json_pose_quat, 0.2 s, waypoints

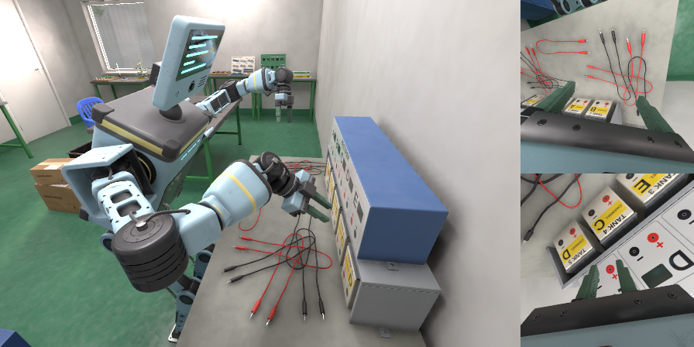R 623 -201 1020, 78 6 -62, 24 90 38, 32. L 476 423 1069, 4 -34 -94, 38 88 -30, 110. Base. Camera 529 -728 1444, -13 85 -51, 99 14 -3
{"right": {"position": [0.623, -0.201, 1.020], "rotation": [0.416, 0.192, 0.880, 0.123], "gripper": 0.032}, "left": {"position": [0.476, 0.423, 1.069], "rotation": [0.052, 0.185, 0.967, -0.165], "gripper": 0.110}, "base": [0.000, 0.000, 0.000]}

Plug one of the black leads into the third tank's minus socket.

{"right": {"position": [0.598, -0.242, 0.988], "rotation": [0.352, 0.339, 0.870, 0.070]}}
